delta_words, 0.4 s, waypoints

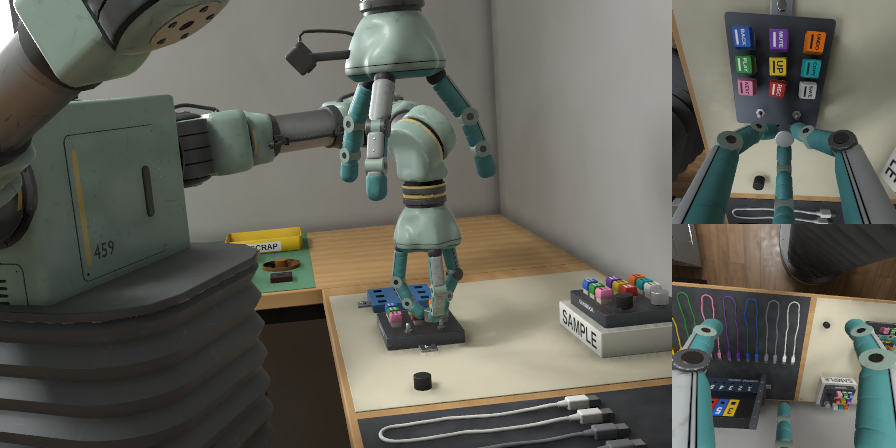R 58 88 727, 0 100 0, 36 0 93, 142, tips 0 -82 147, 71 41 147, -71 41 147. L 107 319 1026, 0 100 0, 80 1 61, 17, tips 0 17 147, 14 -8 146, -14 -8 146. Base. Camera 374, -2 18 98, 100 9 0

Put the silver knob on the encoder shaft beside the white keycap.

R right 0 tipaway 0 L right 15 down 1 away 18 tipaway 0 close 15t500489495i486508492m513507493 B500500500
